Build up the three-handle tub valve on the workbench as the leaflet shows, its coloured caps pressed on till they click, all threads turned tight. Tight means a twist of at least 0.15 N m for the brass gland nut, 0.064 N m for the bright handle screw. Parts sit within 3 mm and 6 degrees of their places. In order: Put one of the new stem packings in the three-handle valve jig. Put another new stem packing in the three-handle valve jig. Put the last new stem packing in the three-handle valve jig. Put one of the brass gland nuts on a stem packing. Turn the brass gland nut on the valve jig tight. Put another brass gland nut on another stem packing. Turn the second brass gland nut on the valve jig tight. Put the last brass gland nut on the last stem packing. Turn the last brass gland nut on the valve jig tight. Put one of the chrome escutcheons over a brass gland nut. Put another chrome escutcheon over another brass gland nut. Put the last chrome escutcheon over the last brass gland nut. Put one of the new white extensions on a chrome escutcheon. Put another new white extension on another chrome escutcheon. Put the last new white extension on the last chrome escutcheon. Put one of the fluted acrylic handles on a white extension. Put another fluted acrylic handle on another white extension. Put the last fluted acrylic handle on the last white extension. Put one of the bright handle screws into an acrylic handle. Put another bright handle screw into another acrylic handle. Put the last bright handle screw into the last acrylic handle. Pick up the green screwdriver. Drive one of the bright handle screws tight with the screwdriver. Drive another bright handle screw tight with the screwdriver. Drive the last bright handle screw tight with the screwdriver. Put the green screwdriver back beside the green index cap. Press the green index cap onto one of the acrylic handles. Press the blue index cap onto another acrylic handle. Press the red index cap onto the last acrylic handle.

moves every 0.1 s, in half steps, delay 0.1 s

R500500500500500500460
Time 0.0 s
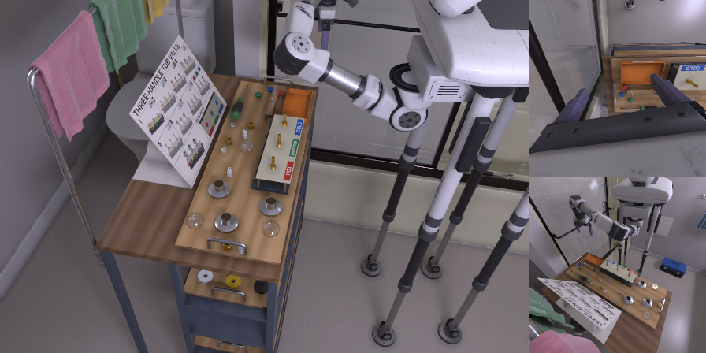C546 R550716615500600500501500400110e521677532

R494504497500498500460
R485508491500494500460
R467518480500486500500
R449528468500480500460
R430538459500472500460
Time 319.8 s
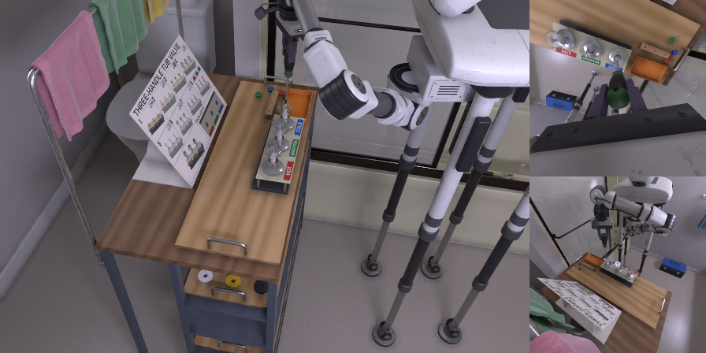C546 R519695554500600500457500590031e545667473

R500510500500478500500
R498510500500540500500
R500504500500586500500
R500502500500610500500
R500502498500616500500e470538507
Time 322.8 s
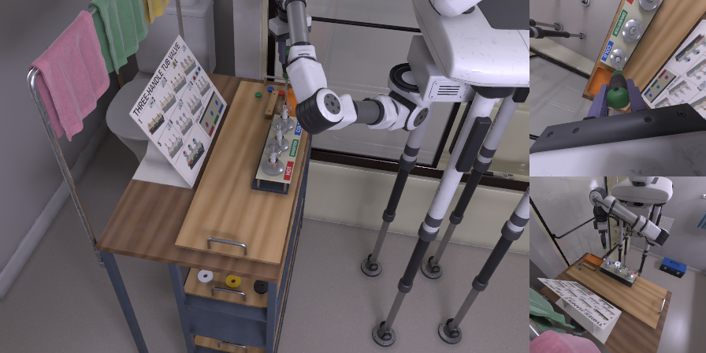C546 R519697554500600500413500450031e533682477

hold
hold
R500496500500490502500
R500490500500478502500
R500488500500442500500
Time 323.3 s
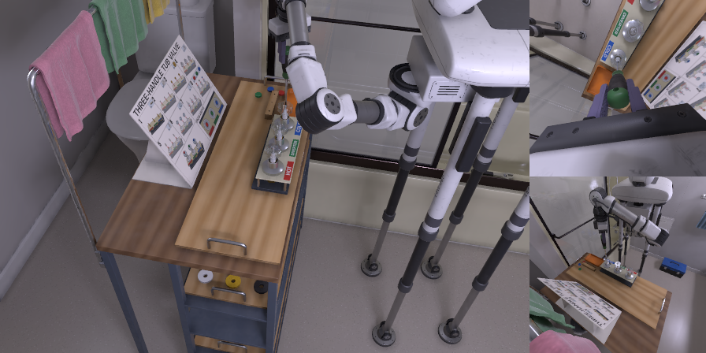C546 R519697554500600500415500447031e533681477

R500492500500410500500e543444486
R500498500500390500500e556434484
R500498500500386500500
R500498500500386500500e531466496
R500498500500388500500e509492498
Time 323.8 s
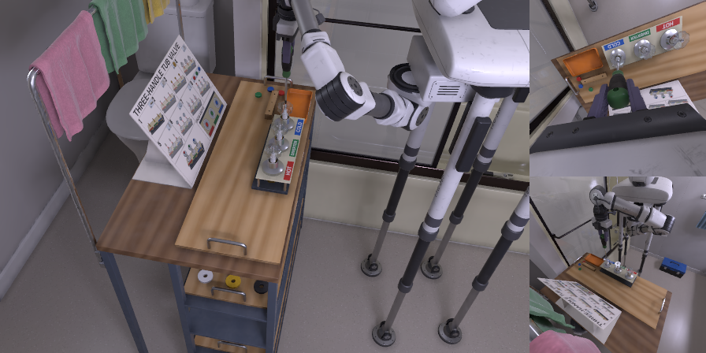C546 R518695554500600499482499402031e544669474

R500500500500388500500e500502498
R500500500500386500500e498504500
R500500500500386500500e500500498
R500500500500386500500e504496499
R500500498500386500500e502498498
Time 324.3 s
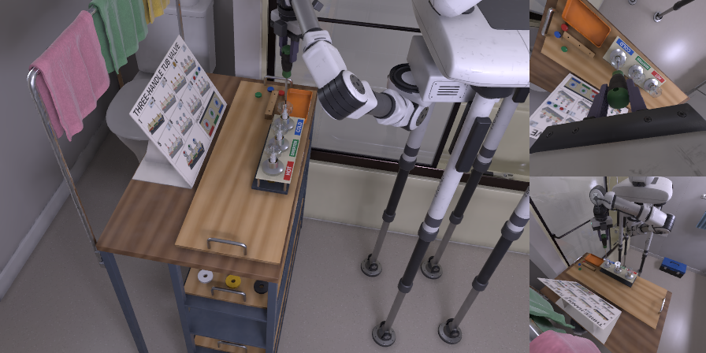C546 R518695554500600500572500430031e545667474

R502500498500386500500e496506499
R500500500500386500500e496504499
R500500500500386500500e504496501
R500498500500386500500e502496500
R502498500500386500500e502498500
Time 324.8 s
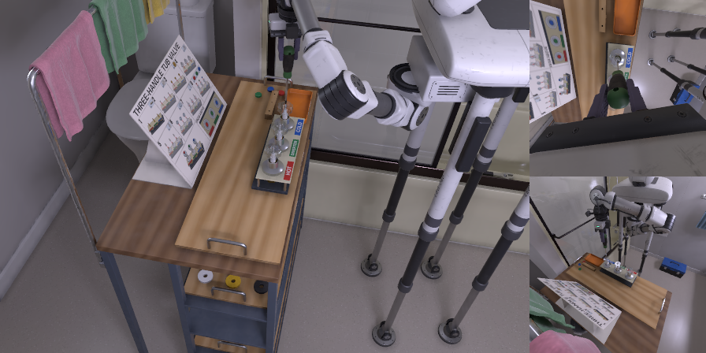C546 R518696554500600500597500523031e545667473

R502500500500386500500e500500500
R500500500500386500500e502500500
R500498500500386500500e496504501
R500500500500386500500e500498502
R502500500500386500500e498500502
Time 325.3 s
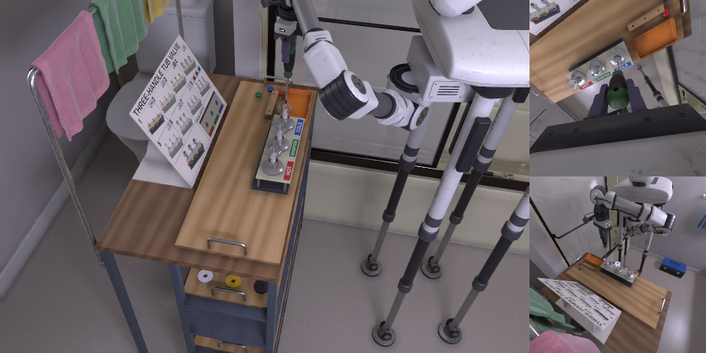C546 R519695554500600500534500594031e545667473

R502500500500386500500e500498502
R500500500500386500500e498502502
R500500502500394500500e502496502
R500506500500430500500
R500510500500478500500e496506499
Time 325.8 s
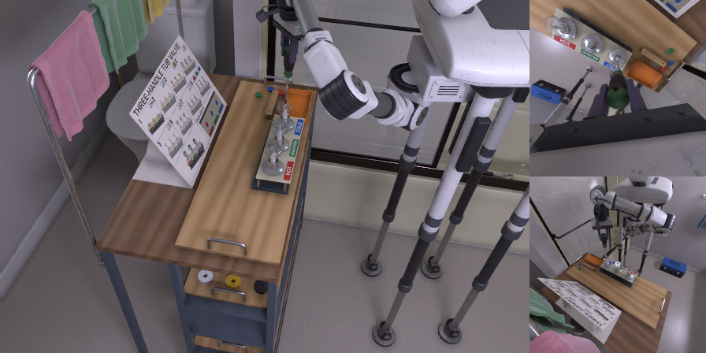C546 R519696554500600500443500582031e545667473

R500510500500540500500e473532501
R500506500500586500500e454552508
R498502500500610500500
R498502498500614498500e470538507
R498502498500616498500e492512501
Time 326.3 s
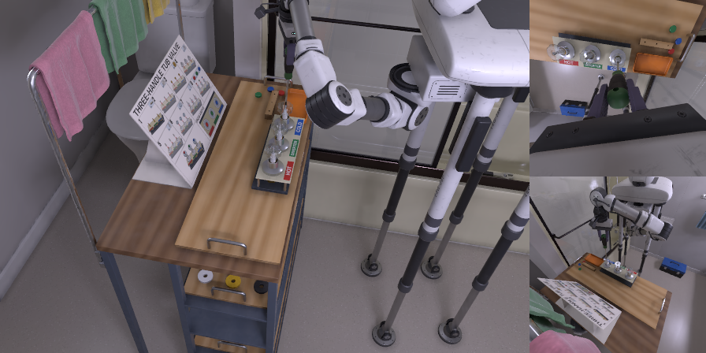C546 R519697554500600499493501600031e539675474

R500502498500616500500e502500498
R500502500500616500500e504494499
R500502500500616500500e502498500
R500502500500614500500e498502502
R500502500500616500500e498502502
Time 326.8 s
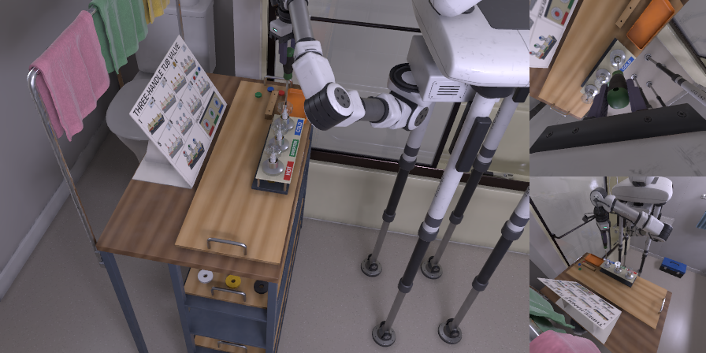C546 R519697554500600500581500559031e538676474

R498502500498616500500e500500500
R498502500500616500500e504494499
R498502500500616500500e500500500
R500502500500616500500e498502502
R500502500500616502500e498502502
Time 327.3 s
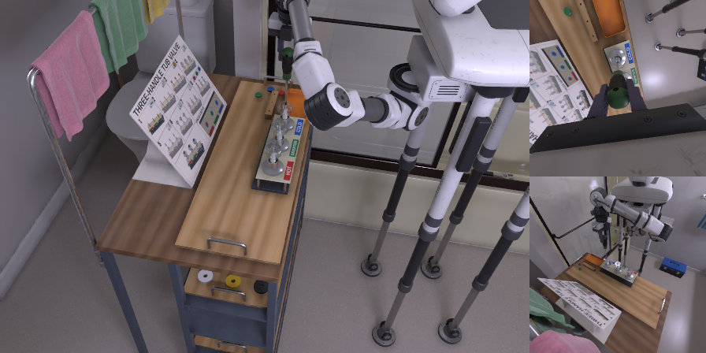C546 R518697554500600500593500463031e538676474

R500502500500614500500e500500500
R498502500500614500500e496504501
R498502500500616500500e500500502
R500502500500616502500e502498500
R500502500500616502500e504494501
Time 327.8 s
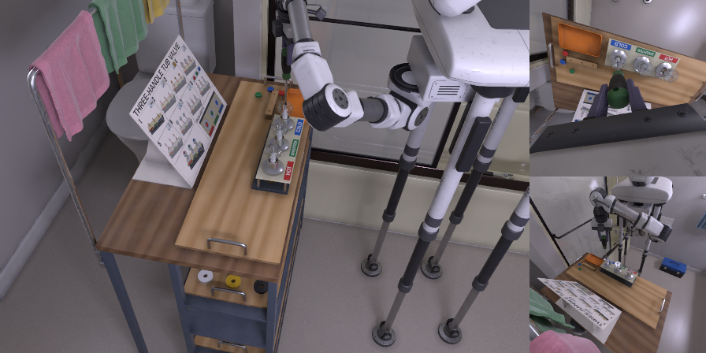C546 R518697554501600500518500402031e537677475

R500502502500616502500e500498500
R498502502500616500500e496504501
R500502500500616502500e493508503
R500500500500608502500e482522507
R500496500
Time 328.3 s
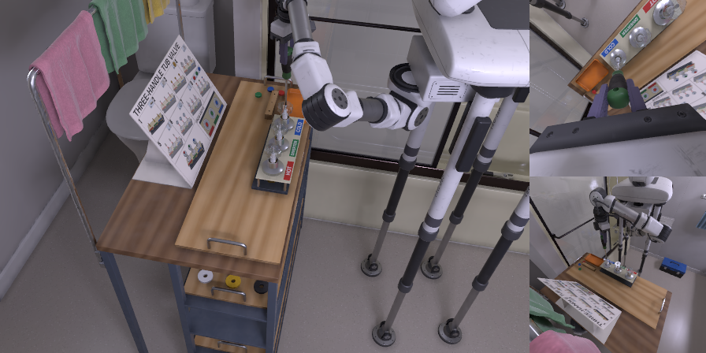C546 R519697554500600500426500432031e537677475

R498490500500508500500
R500488500500450500500
R500492500500410500500e543448488
R500498500500390502500e545448488
R500500500500386500500
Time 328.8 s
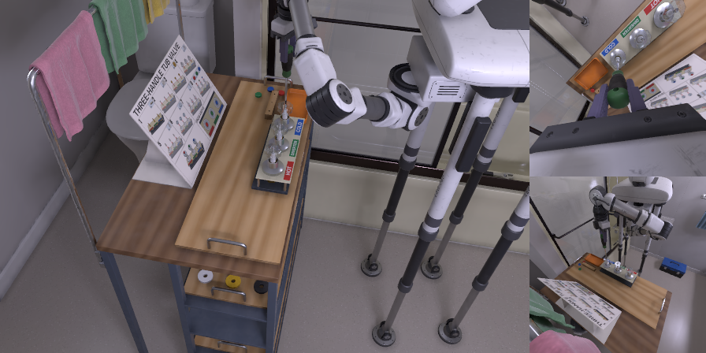C546 R518696554500600499445500417031e539674475

R500500500500388500500e527470495
R500498500502386500500e513486496
R500498500502386500500e507494497
R500500500500386500500e502498498
R500500498500388500500e500500500
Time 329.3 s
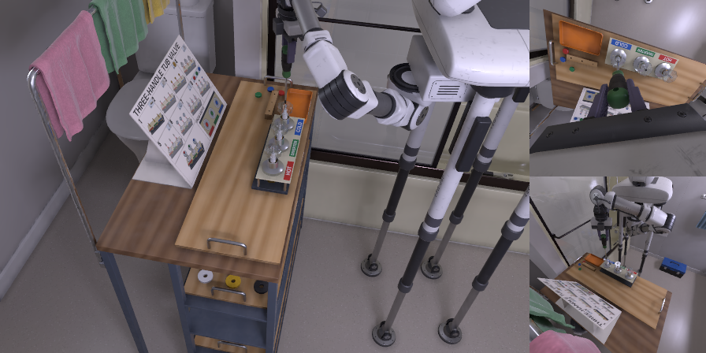C546 R518696554500600500540500408031e545667473

R500500500500388500500e498502500
R500500500500386500500e502500500
R500500500500386500500e498504502
R500498500500386500500e500500500
R502498500500386500500e498502500
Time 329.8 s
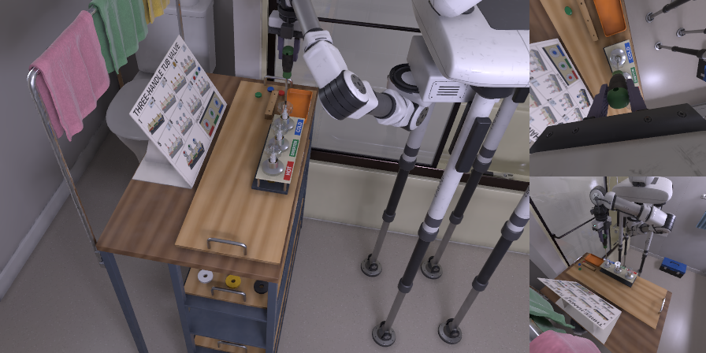C546 R518696554500600500598500483031e545667473

R502500500500386500500e500500500
R500500500500386500500e498502500
R500500500500386500500e502498498
R500500500500386500500e498502500
R502500500500386500500e502498500
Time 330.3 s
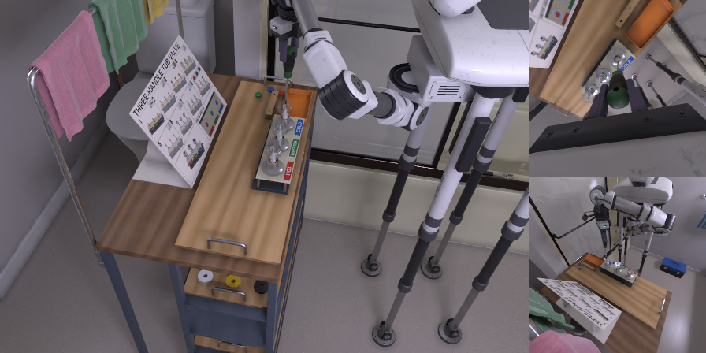C546 R519696554500600500568500573031e545667473

R500498500500386500500e504496501
R500498500500386500500e502496500
R500500500500386500500e496504501
R502500500500386500500e496502501
R500500500500392500500e498504502
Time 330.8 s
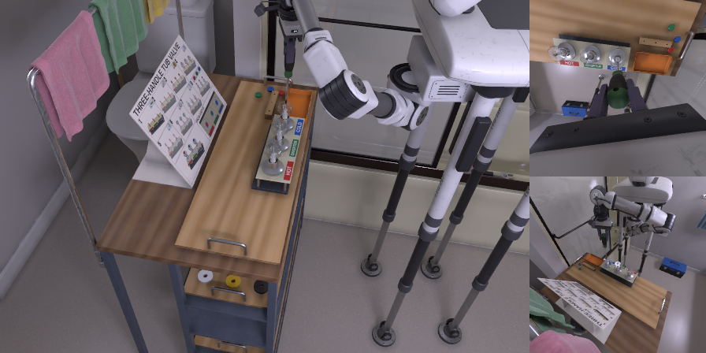C546 R519696554500600500476500597031e545667473

R500498500500430500500e498502502
R500500500500472500500
hold
R500500500500500500500
hold
R500504500
R500510500
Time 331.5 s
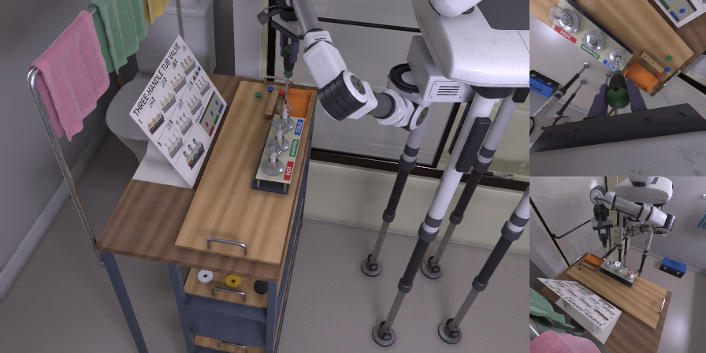C546 R519696554500600500439500579031e545668473

R500512500500524500500
R500506500500566500500
R500502500500600500500
R500502500500614500500e464542508
R500502500500614498500e486520501
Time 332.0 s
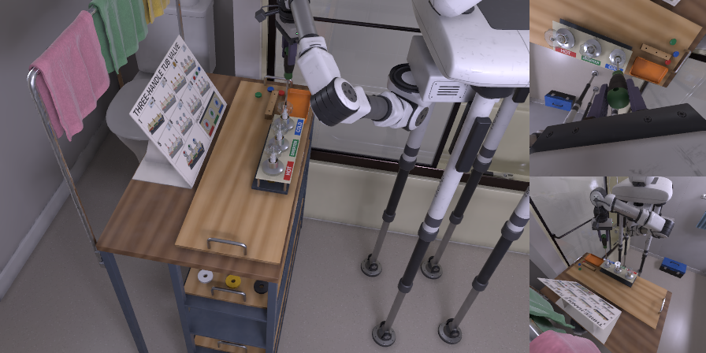C546 R519697554499600499473501596031e540674474

R500502498500614498500e496508499
R500502498500616498500e496508499
R500502498500616498500e498502500
R500502500500616500500e502496498
R500502500498616500500e504494499
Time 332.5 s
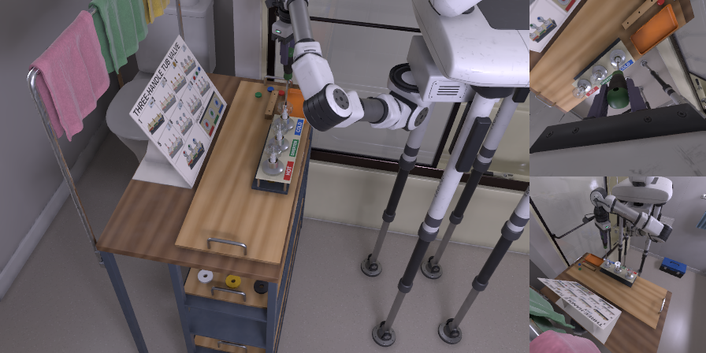C546 R519697554500600500567500574031e537677474

R500502500498616500500e500500502
R498502500498616500500e495506503
R498502500500616500500e498502502
R498502500500616500500e502496498
R500502500500616500500e504494499
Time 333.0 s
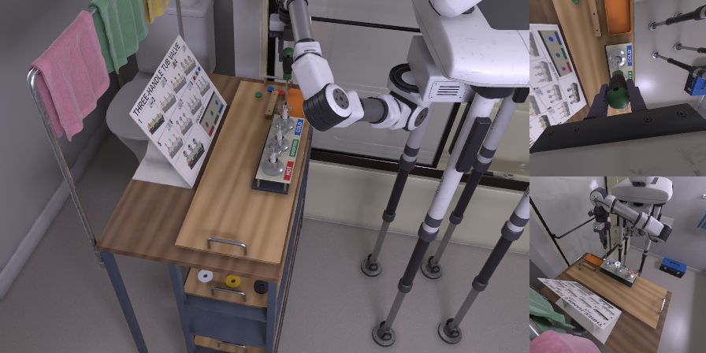C546 R519697554500600500598500482031e537677475

R500502500500616500500e500500502
R498502500500614500500e495506503
R498502500500614500500e495504503
R500502500500616502500e498500502
R500502502500616502500e504492499
